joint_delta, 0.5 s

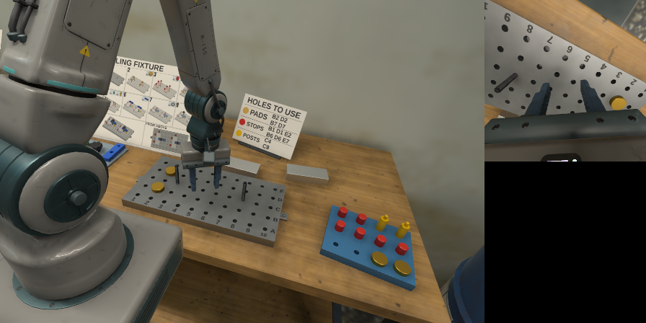R joints 14 25 -5 141 10 14 -58, 362 -98 97, 1 0 -100, -51 86 0, 48. Torso joints 592. Base. Camera -131 -283 552, 80 15 -58, 25 -96 9

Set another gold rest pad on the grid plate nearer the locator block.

R695515495408475576317500 B500500500
